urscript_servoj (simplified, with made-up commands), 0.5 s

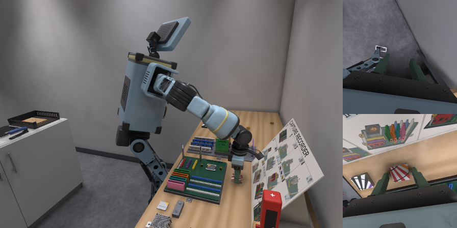R joints 82 100 -102 92 -86 52 34, 246 -654 22, 0 0 -100, -69 -72 0, 62. L joints 51 101 -66 130 76 -60 -52, 258 456 78, 0 -1 -100, 100 6 0, 54. Torso joints 470. Base. Camera -256 -1253 602, 30 89 -34, 94 -34 -6
right: servoj([1.4316, 1.7459, -1.7802, 1.6109, -1.4999, 0.9152, 0.5961])
right: rq_move(112)
left: servoj([0.8951, 1.7694, -1.1482, 2.2735, 1.3292, -1.0397, -0.9047])
left: rq_move(130)
set_torso([0.470])
set_base([0.000, 0.000, 0.0000])

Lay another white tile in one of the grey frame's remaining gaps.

right: rq_move(170)
set_base([0.000, 0.000, -0.0001])
